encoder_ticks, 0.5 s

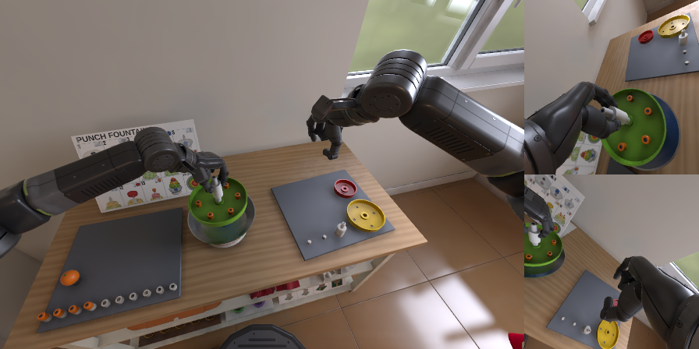R joints 80 45 -62 114 65 -85 43, 475 -138 1132, 0 1 -100, 94 34 0, 25, tips 16 19 106, 16 75 108, 6 44 75, -10 41 66, -21 39 59. L joints 67 49 -72 109 63 -60 22, 481 137 990, 0 0 -100, -79 62 -1, 22, tips 15 -28 124, 24 -65 125, 5 -66 125, -10 -42 56, -22 -42 51. Torso joints 365. Base. Head 0 46. Camera 75 1 1458, 69 0 -72, 0 -100 0
2961,2557,1342,3340,2792,1080,2540,25,16,19,106,16,75,108,6,44,75,-10,41,66,-21,39,59,2815,2602,1229,3288,2761,1363,2303,22,15,-28,124,24,-65,125,5,-66,125,-10,-42,56,-22,-42,51,365,0,0,2048,2048,2569

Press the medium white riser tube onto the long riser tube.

2962,2556,1342,3340,2791,1080,2541,25,17,19,106,16,75,108,6,43,75,-10,41,66,-21,39,59,2810,2602,1226,3281,2761,1365,2295,8,18,-60,112,22,-50,120,5,-50,119,-10,-42,56,-21,-41,51,365,0,0,2048,2048,2569
